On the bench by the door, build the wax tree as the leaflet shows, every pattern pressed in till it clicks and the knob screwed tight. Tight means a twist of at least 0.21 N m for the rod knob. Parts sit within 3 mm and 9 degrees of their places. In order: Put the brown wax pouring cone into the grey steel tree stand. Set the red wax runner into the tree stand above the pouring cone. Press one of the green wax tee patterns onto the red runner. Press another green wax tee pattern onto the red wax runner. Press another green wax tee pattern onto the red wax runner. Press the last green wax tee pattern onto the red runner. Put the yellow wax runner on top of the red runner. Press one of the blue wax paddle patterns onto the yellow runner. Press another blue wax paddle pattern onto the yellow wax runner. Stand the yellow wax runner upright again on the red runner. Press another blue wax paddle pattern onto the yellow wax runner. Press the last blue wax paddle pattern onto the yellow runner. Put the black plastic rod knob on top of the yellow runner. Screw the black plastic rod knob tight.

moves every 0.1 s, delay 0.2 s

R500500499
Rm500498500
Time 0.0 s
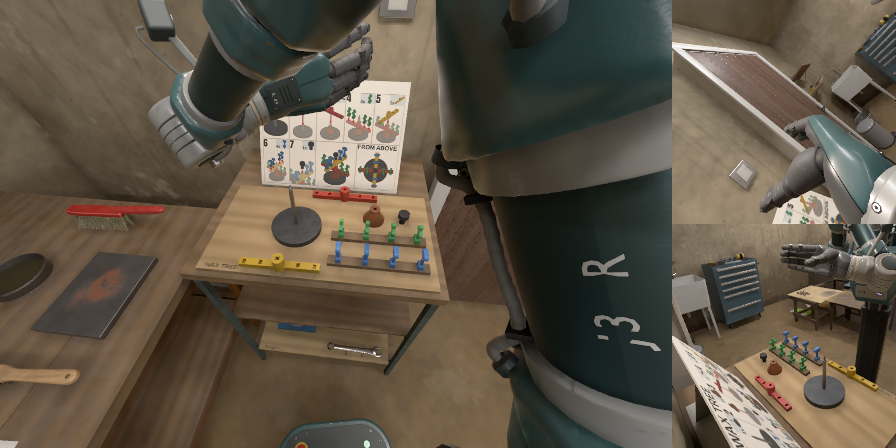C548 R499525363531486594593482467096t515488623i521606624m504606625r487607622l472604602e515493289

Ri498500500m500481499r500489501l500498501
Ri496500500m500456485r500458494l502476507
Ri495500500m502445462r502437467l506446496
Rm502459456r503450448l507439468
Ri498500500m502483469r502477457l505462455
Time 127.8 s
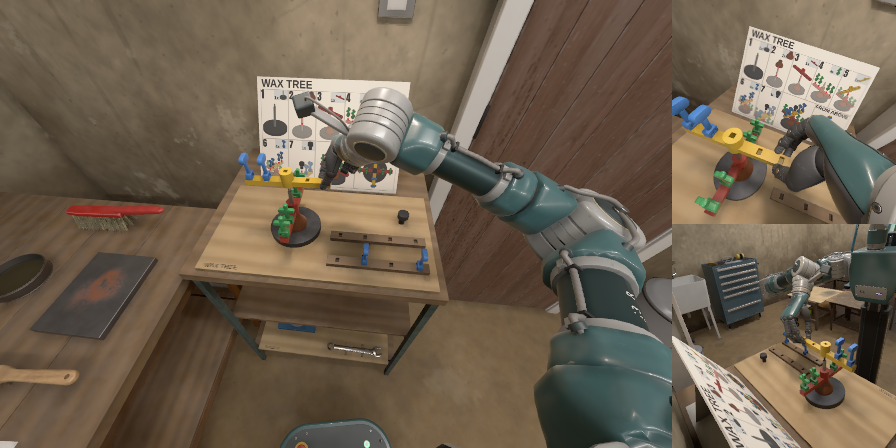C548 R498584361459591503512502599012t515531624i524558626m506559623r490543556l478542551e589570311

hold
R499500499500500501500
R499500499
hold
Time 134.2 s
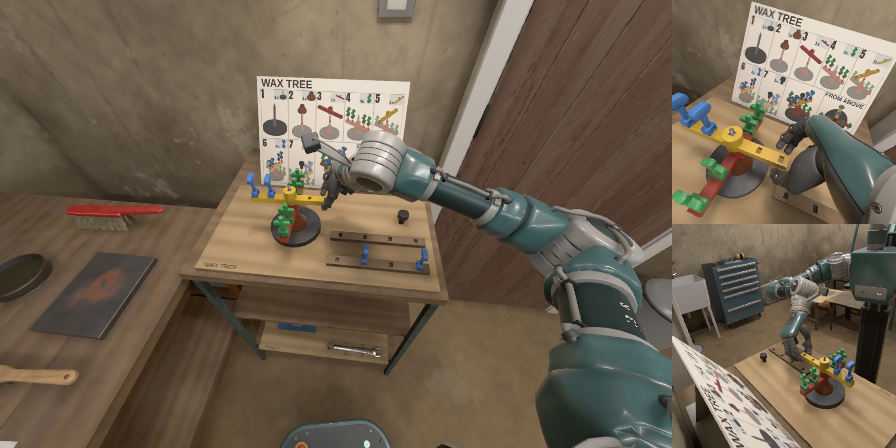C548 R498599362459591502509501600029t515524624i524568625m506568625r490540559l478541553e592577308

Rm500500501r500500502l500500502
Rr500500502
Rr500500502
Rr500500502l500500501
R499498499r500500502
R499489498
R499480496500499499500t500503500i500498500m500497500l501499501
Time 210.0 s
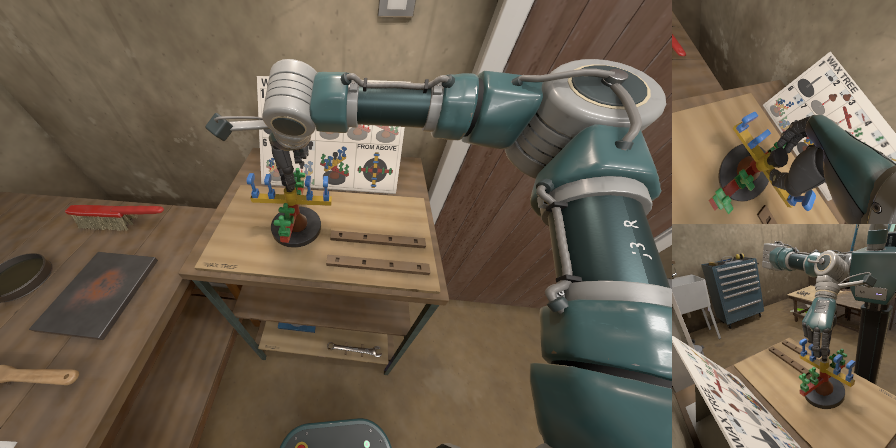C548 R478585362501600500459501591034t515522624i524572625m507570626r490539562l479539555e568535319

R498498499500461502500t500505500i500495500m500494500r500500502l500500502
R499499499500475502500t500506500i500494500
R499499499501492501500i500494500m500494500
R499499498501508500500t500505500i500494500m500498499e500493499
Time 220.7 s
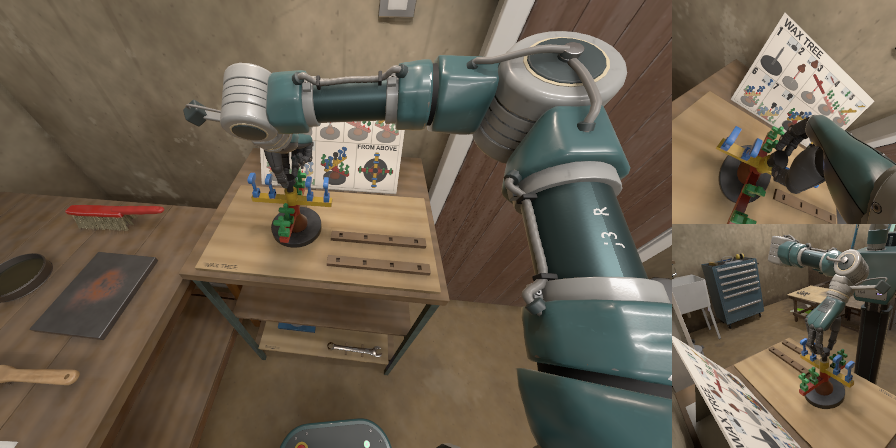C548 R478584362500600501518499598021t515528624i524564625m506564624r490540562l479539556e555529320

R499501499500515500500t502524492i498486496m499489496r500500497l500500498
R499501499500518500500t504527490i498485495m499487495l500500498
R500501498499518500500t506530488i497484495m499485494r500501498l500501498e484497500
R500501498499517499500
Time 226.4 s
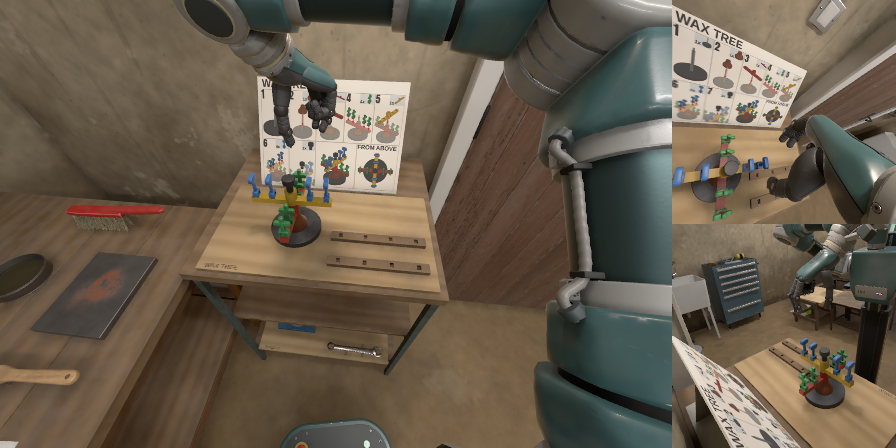C548 R490556359500600500565500576055t515512624i524582625m506582625r490541566l478539560e552511312

done
